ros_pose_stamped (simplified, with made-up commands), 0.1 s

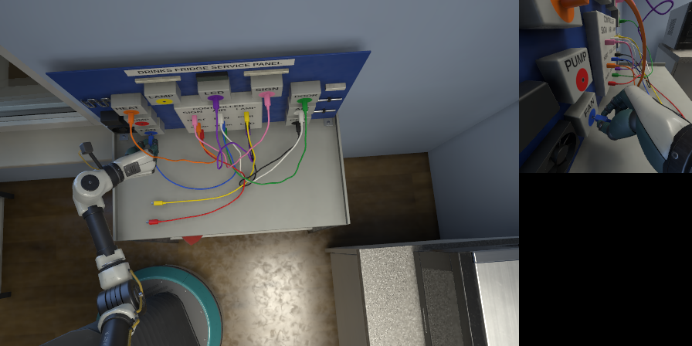R 547 -392 91, 58 -38 -72, -39 -91 16, 1, tips 16 36 124, 16 59 125, 6 45 62, -10 43 56, -22 41 51. Base. Camera 142 -557 1270, 16 -7 -98, -41 -91 0
pose: {position: {x: 0.5472, y: -0.3919, z: 0.0910}, orientation: {x: 0.913, y: -0.157, z: 0.346, w: 0.148}}
gripper: {position: 0.0010}
thumb: {thumb_x: 0.0164, thumb_y: 0.0361, thumb_z: 0.1241}
index: {index_x: 0.0156, index_y: 0.0592, index_z: 0.1254}
middle: {middle_x: 0.0064, middle_y: 0.0450, middle_z: 0.0624}
ring: {ring_x: -0.0104, ring_y: 0.0426, ring_z: 0.0560}
little: {little_x: -0.0219, little_y: 0.0415, little_z: 0.0512}
base: {forward: 0.0000, left: 0.0000, turn_left: 0.000}

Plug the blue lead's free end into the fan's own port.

pose: {position: {x: 0.5477, y: -0.3927, z: 0.0910}, orientation: {x: 0.913, y: -0.157, z: 0.346, w: 0.148}}
gripper: {position: 0.0000}
thumb: {thumb_x: 0.0172, thumb_y: 0.0446, thumb_z: 0.1214}
index: {index_x: 0.0176, index_y: 0.0492, index_z: 0.1224}
middle: {middle_x: 0.0063, middle_y: 0.0450, middle_z: 0.0632}
ring: {ring_x: -0.0101, ring_y: 0.0423, ring_z: 0.0561}
little: {little_x: -0.0212, little_y: 0.0407, little_z: 0.0516}
base: {forward: -0.0001, left: 0.0000, turn_left: 0.000}
